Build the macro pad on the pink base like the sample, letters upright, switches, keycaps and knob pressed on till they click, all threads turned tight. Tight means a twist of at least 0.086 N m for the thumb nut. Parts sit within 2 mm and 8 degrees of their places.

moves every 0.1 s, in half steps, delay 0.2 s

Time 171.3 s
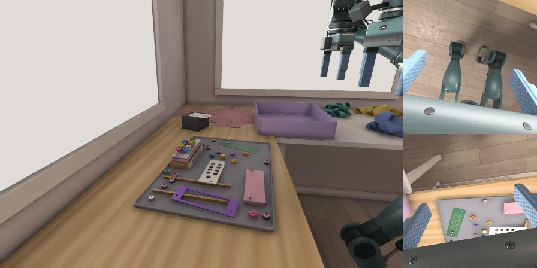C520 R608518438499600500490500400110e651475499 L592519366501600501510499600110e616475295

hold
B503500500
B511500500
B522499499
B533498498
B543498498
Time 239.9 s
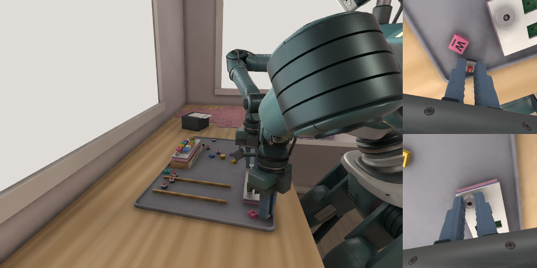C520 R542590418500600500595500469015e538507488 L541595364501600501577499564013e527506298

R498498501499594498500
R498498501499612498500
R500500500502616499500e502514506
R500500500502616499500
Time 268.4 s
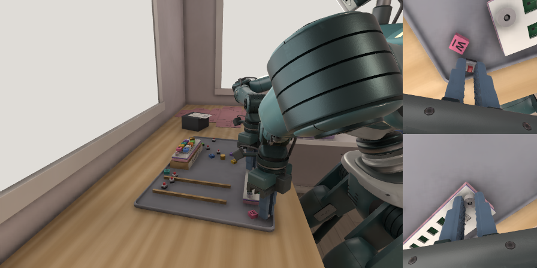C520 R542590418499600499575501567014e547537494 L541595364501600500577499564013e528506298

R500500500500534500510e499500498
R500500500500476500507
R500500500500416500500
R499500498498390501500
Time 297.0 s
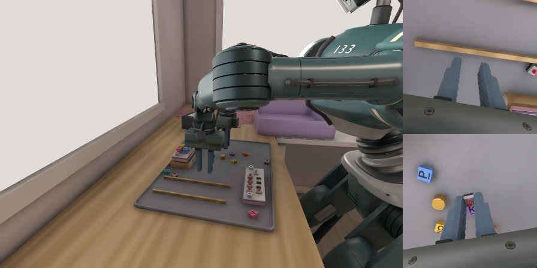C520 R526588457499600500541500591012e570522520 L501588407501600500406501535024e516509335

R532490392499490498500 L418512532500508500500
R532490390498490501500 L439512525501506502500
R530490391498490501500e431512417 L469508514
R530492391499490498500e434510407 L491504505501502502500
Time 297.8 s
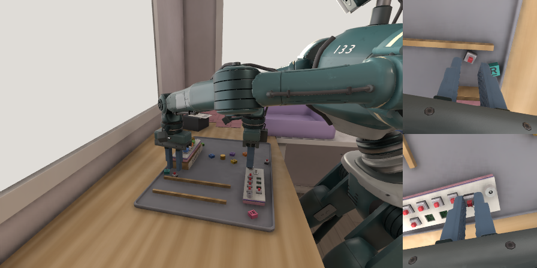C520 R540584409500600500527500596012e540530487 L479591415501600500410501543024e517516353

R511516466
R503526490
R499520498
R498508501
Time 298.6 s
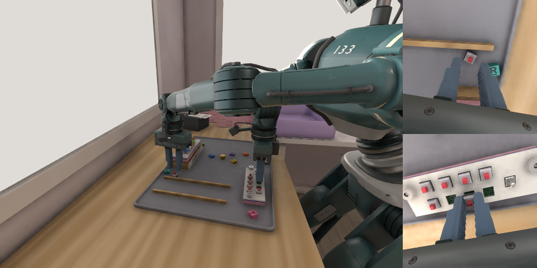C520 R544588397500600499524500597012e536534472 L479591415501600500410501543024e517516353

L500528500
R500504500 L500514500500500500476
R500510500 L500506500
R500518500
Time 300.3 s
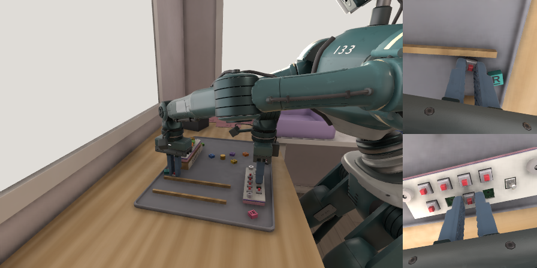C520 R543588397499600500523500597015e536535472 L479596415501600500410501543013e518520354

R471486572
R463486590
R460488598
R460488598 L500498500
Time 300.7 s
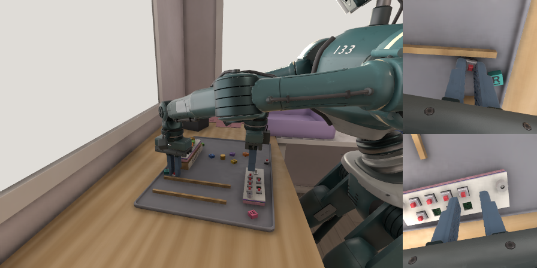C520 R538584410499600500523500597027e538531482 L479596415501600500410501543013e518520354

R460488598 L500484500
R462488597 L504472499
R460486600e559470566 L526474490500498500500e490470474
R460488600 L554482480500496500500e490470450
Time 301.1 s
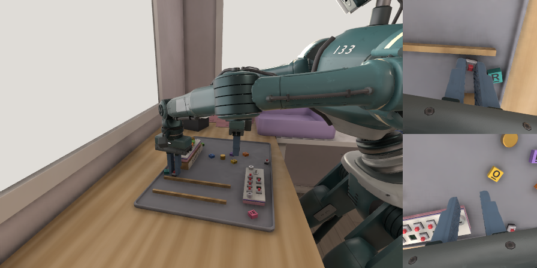C520 R529581432499600500523500597027e549526502 L479594415501600500409501543013e518519354

R460488598 L583486469500492500500e492470433
R463490595 L603488462499490498500
R467492578500500500500 L613486458499490498500
R476496556 L613488458499490498500
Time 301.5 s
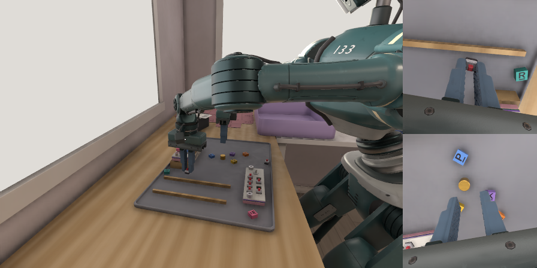C520 R520578454499600500523500597027e562520515 L494589410500600501408500539013e516512343

R487498533 L614488458499490498500
L615488459497490499500
R500500500 L613492460498488501500
L609498460499490498500
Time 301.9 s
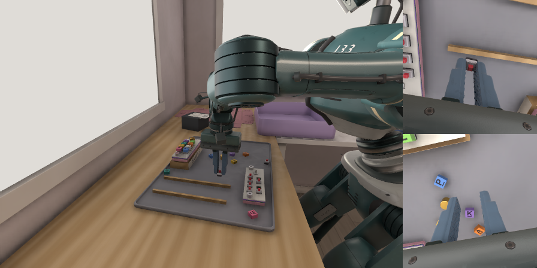C520 R516577464499600499523501597027e568518520 L519586401501600501405500532013e516507330

L590500467499492498500e501494487
L568504475499494498500e500496496
L536516487
L511528496
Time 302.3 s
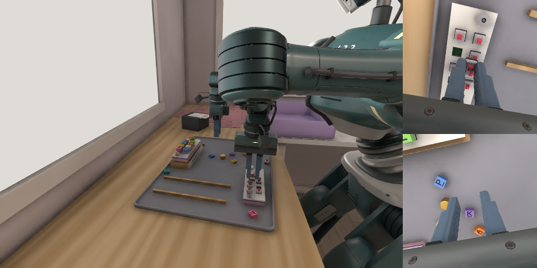C520 R516577464499600500523501597027e568518520 L540585393501600501403501525013e517505325

L503520501500500500500
hold
hold
hold
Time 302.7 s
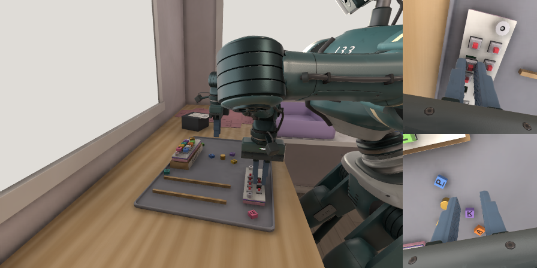C520 R516577464499600500523501597027e568519520 L543589392501600500403501524013e517507326

L500504500
L500508500
L498512501
L498518501
L500524500
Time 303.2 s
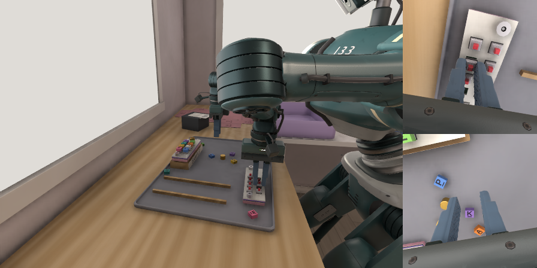C520 R516577464499600500523501597027e568519520 L543590392501600500403501524013e517508326

L500528500
L499528498
hold
hold
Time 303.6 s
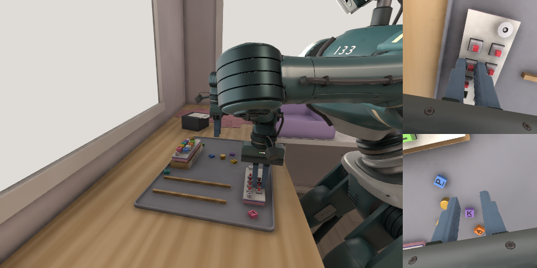C520 R516577464499600500523501597027e568519520 L543592392501600500403501524013e517509327

L500510500
L500502500499498498510
L500500500500498500503
L498496501
L496478501500500500500
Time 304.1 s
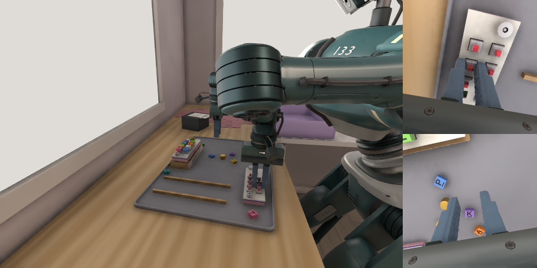C520 R516577464499600500523501597027e568519520 L544592392502600500403501524018e517509327

L500462504
L509470524500506500500
L520486548500512500508
L532496574500516500500
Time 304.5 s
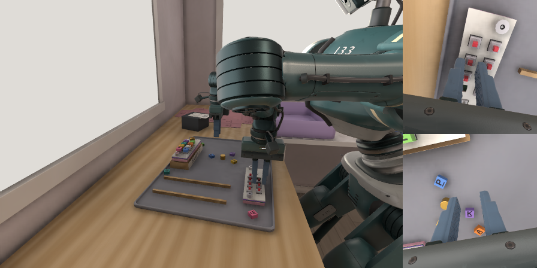C520 R516577464499600500523501597027e568519520 L543588392501600500403501523016e517507326

L539500594500518500500e498504610
L541504600500520500500
L542508602502522499500
L544512601502522499500
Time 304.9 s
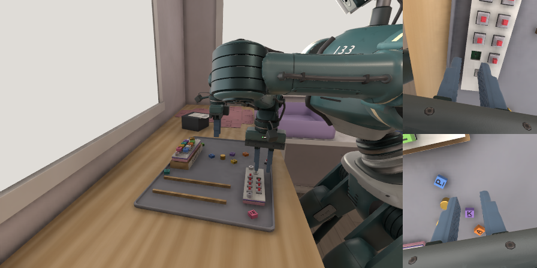C520 R516577464500600500523501597027e568518520 L550586408501600500406501534024e516507344

L540512596500520500500
L532514580501516502500
L525514561503514501500
L514508531
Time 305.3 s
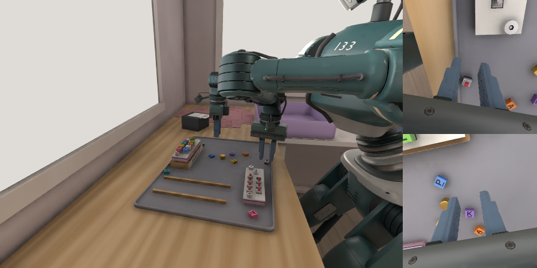C520 R516577464499600500523501597027e568517520 L559588430501600499413502549024e521511368

hold
hold
hold
L498518501
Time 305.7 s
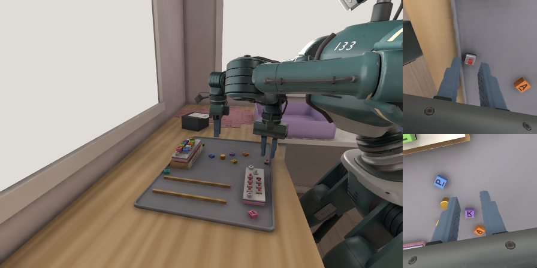C520 R516577464499600500523501597027e568517520 L563590438501600500416501554024e525513376

L498532501500502500500
L500528500
L500514500500500500476
hold
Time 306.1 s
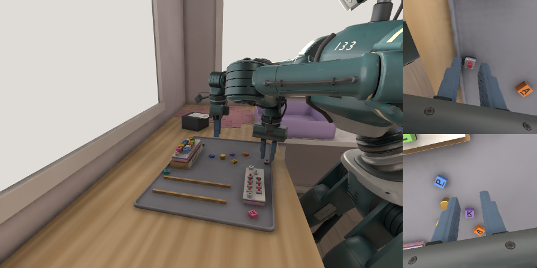C520 R516577464499600500523501597027e568517520 L563593438501600500416501555024e525515376

hold
L500500500
L500498500
L500488500
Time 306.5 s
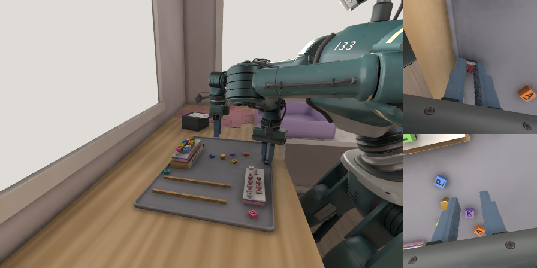C520 R516577464499600500523501597027e568517520 L563595438501600500416501555013e526516376

L499476496
L489472476500494500500
L478470453500486500500
L464470426499478498500
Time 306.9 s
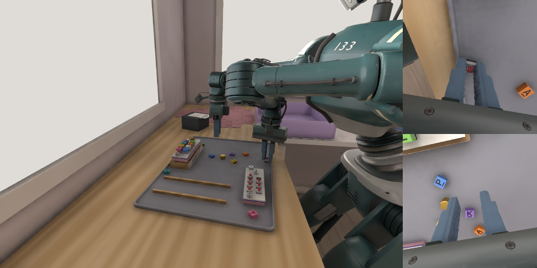C520 R516577464499600500523501597027e568517520 L563592438501600501416501555013e525515376

L455472408499474498500
L453484402500472500500
L456494405498472501500
L464500420498476501500
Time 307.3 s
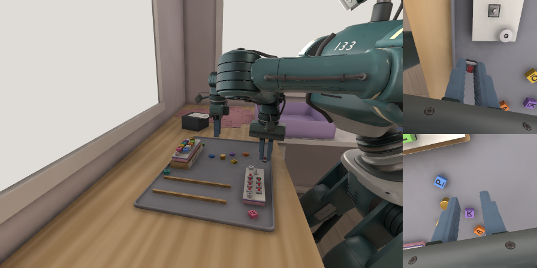C520 R516577464499600499523501597027e568517520 L555586423502600501409501541013e518509359

L471504440498482501500
L484516468
L497526491
L500520500
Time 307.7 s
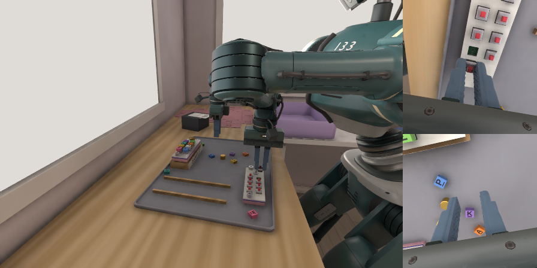C520 R516577464499600499523501597027e568517520 L547585405501600501403501524013e516507340

L501508502
hold
L500500500
R502502499
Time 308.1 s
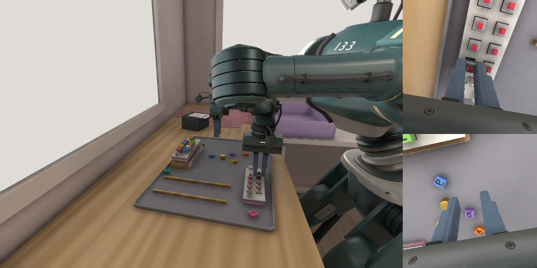C520 R516577464499600500523501597027e568517520 L546589404501600500403501524013e516509339

R516512492500506500500 L500502500
R532522484500514500500 L500506500
R547530476500522500500 L500512500
R557536470500526500500 L500518500
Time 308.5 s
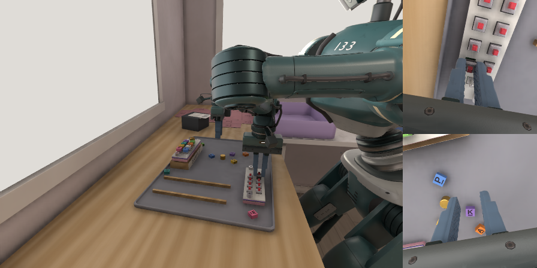C520 R519579463499600500527501596027e569518520 L546590404501600500403501524013e516509339

R552538472500524500500 L499524498
R538536482499518498500 L500528500501500497500
R520522490499510498500 L500528500
hold
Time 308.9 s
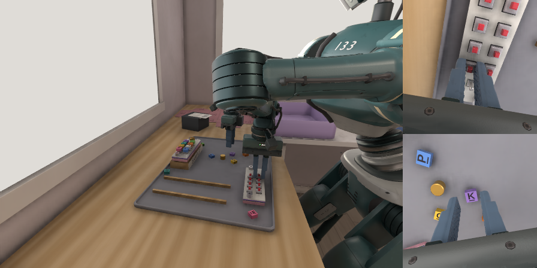C520 R530587457499600500543500590027e571522520 L546592404501600501403501524013e516511340

hold
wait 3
R496500501
hold
hold
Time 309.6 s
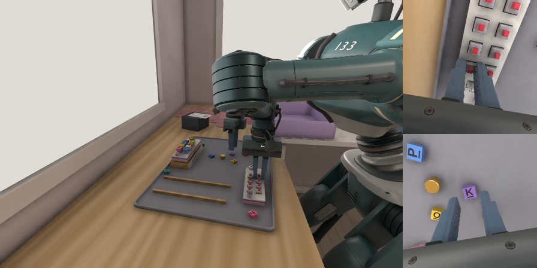C520 R532588457500600500546500589027e571523520 L546592404501600501403501524013e516511339

hold
R498518501
R498534501 L499518498
R500528500 L500510500
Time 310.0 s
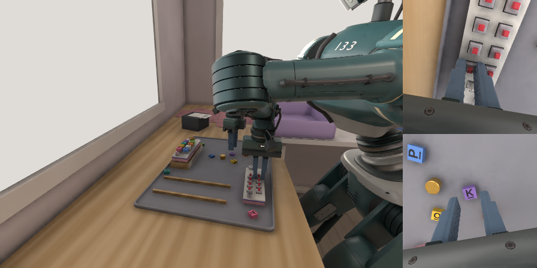C520 R531589457500600500546500589027e571523520 L546592404501600501403501524013e516511339

R498514501500500500472 L500502500500500500510
L500500500500500500503
R500502500
hold
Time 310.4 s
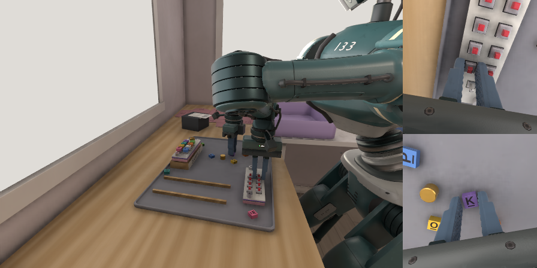C520 R531594457500600500546500589018e571525520 L546592404501600501403501524017e516511339

L500496500
L500478500
L494462502500496500500
L472470506500482500500
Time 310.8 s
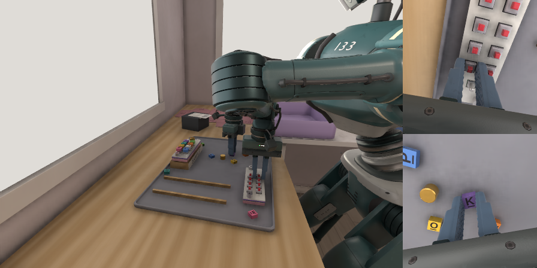C520 R531594457500600500546500589017e571525519 L546591404502600501403501524016e516511339

L449484512502464499512
L420492521503444501500e500494489
R500500500 L398496525503428501500e500498494
R500494500 L393496527503424501500e499504498
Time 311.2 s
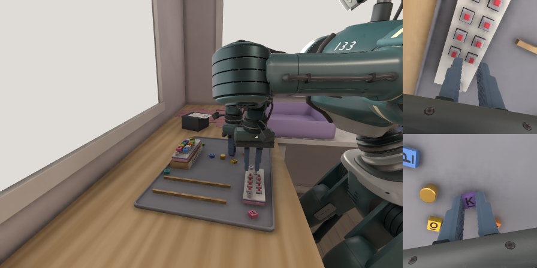C520 R531594457500600500546500589017e571525519 L538585406502600502400501504025e516508337

R500488496 L393496527503424501500e500506511
R503482473500496500500 L391496528503424503500
R508478446500492500500 L392496525504424505500
R512478417500488500500e437506457 L392496525504422505500
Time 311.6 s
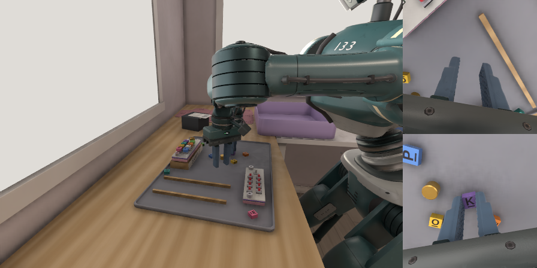C520 R531592456500600500545500589017e571525519 L514585412500600503415501448028e516508337

R514480394500486500500 L390496526501422504500
R514480388500486500500 L390498526501424504500
R516480387498486501500 L395504526502426506500
R516482387498484501500 L412522522500438506500
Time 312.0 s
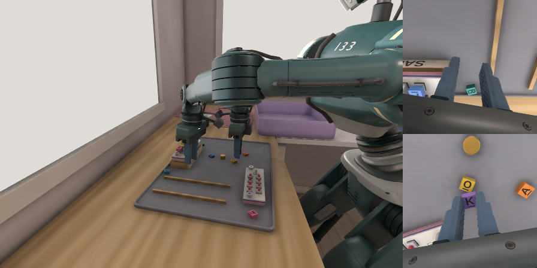C520 R534587436500600500537500593017e558527510 L489584418496600503459501409028e516511345

R515486390500486500500 L435536515500454504500
R513490408499488498500e450502412 L467532508499476503500
R511494432499490498500 L489518504
R506504464 L499508503
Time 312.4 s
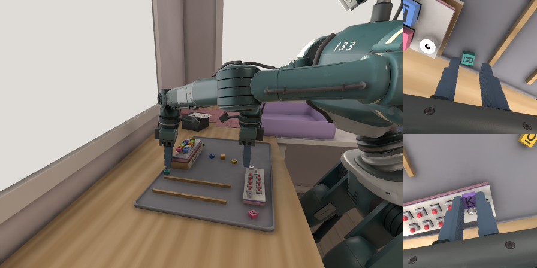C520 R537583412500600500526500596017e542530490 L472589421493600500501500400028e519516361

R500512489
R498510501498500501500
hold
hold
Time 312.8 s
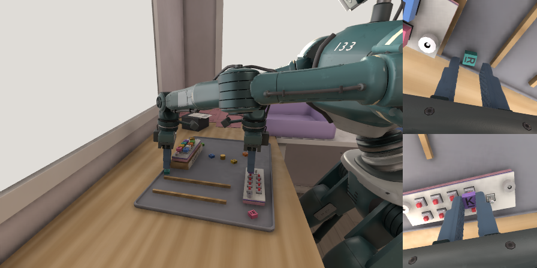C520 R538585405500600500523500597017e538531480 L472591422492600500501500400028e520518363

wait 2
R502500499
hold
R502500499
hold
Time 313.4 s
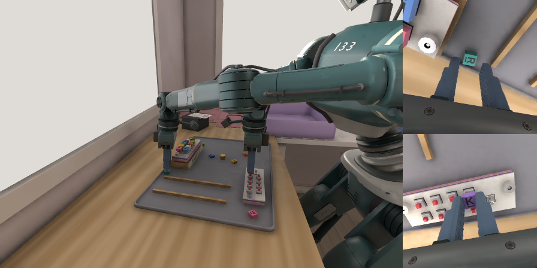C520 R538585405500600500523500597017e538531481 L472591422492600500501500400028e520518363

hold
R500502500 L498516501
R498504501 L498532501
L500528500
R498504501 L500514500501500502472
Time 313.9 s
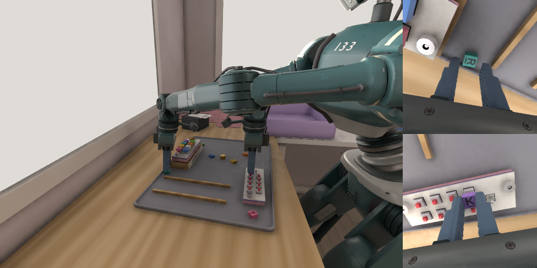C520 R539585405500600500523500597017e538531481 L472593422492600500501500400028e520519364

R500508500
R500512500 L500502500500500500500
hold
hold
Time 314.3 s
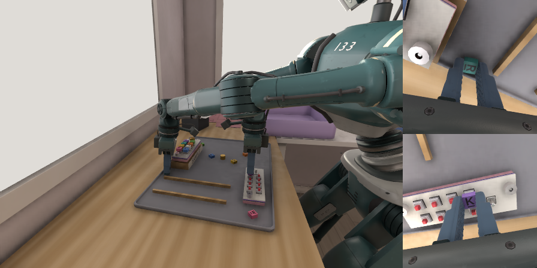C520 R538586405500600500523500597017e538532481 L472596422491600500501500400018e521521364

R500502500
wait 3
R500512500
R500520500
R500520500
hold
hold
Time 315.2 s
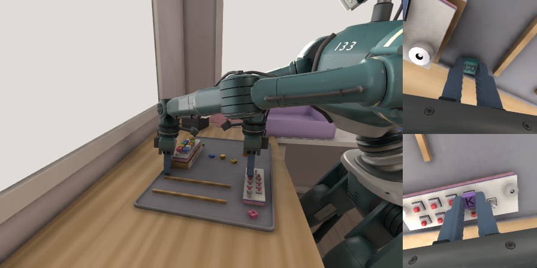C520 R538587405500600500523501597017e539532481 L472596422492600500501500400017e521521365

R501510502
R501502502500500500510
R501500502500500500503
R500498500
R500490500
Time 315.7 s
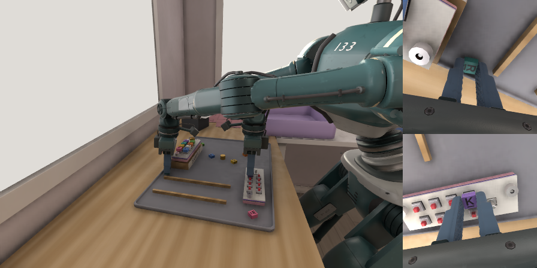C520 R538587405500600500523500597023e539532481 L472596422492600500501500400017e521521365

R502484506500498500500 L500498500
R510486533500482500500 L500488500
R519492568502460499508 L504476499500504500500
R522498601500438500500 L527478492500522500500
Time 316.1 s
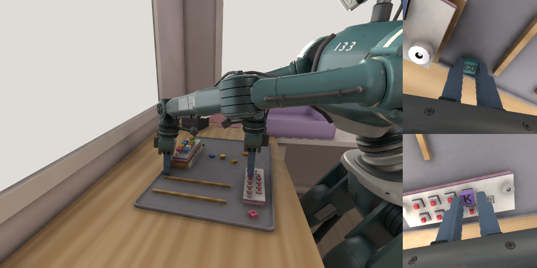C520 R539585406500600499520501598020e538531481 L472596422492600500501500400017e521521365

R521500620500424500500 L553482481500542500500
R511500615500422500500 L577486471499560498500
R500502604500424500500 L593488468499572498500
R488502600502424499500 L603488466499580498500
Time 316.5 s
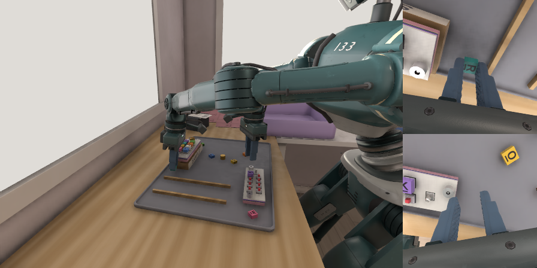C520 R543584429500600500472500596028e549526501 L480591419491600502478500402017e518516355

R476504603502420499500e581464562 L610486463499588498500e494472427
R459504603500416500500e574464549 L618486461499592498500
R446504597500414500500 L621488459499594498500
R432506587501414502500 L618488461499594498500
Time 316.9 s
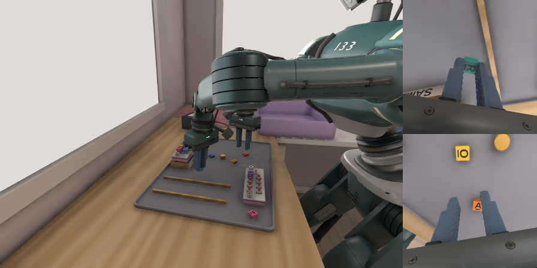C520 R539585452500600500423500563028e568518519 L503587411494600507424500435017e516511338

R420508583501412502500 L617488459499594498500
R404508576502412499500 L606490463499582498500
R391508568502414499500 L583496469499564498500
R395510556501424502500 L551504481499542498500
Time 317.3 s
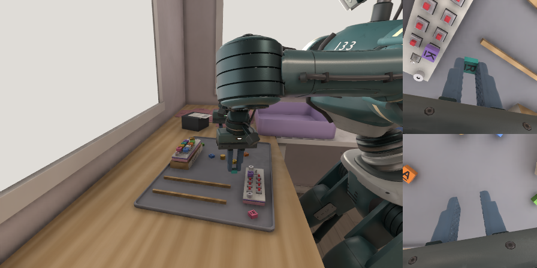C520 R523586472500600499400500503028e576514524 L529584402500600510400500499017e517507327

R410510540501440502500 L519512493
R442508522501462502500e464498479 L504514500e500502506
R475504507501484502500
L500500500500500500500
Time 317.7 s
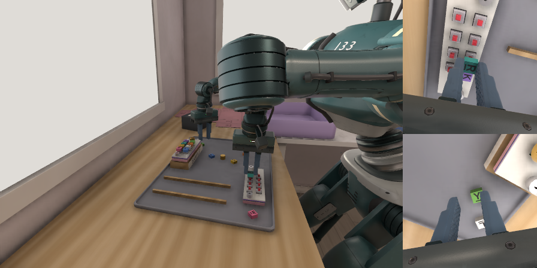C520 R502588483500600499411500454028e567515519 L538585399503600509403501524017e517507325

hold
hold
hold
R502518499 L498502501
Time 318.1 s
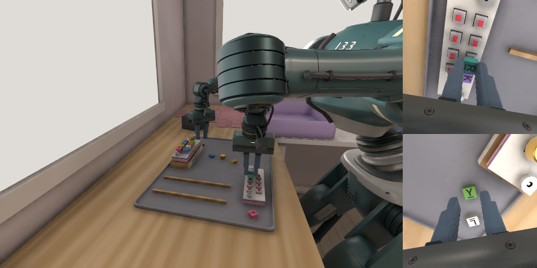C520 R500588483499600500413499451028e565514518 L538586399503600509403501524017e517507325

R500532500
R499528498 L501504502
R500514500500500500472 L501504502
L500508500
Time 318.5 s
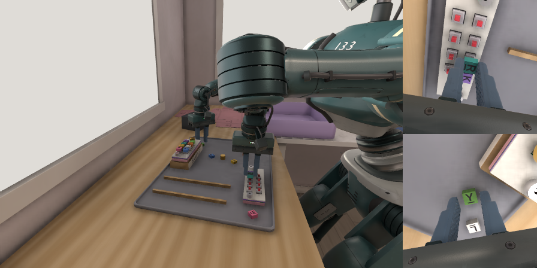C520 R500593483499600500413499451028e565516518 L538586399503600509403501524017e517507325

L500512500
hold
hold
hold
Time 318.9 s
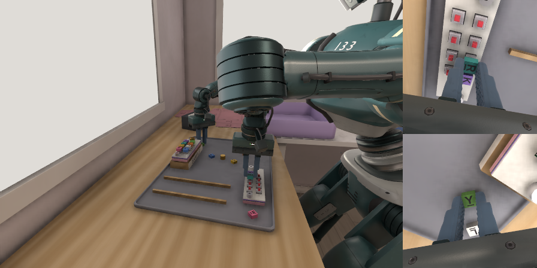C520 R500594483499600500413499451017e565517517 L538587399503600509403501524017e517507326

hold
L500496500
L500486500
hold
L500500500
hold
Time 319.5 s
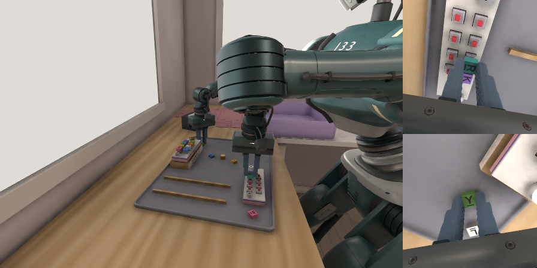C520 R500594483499600500413499451017e565517517 L538586399503600509403501524017e517507325

hold
hold
L500502500
L500504500
L500508500
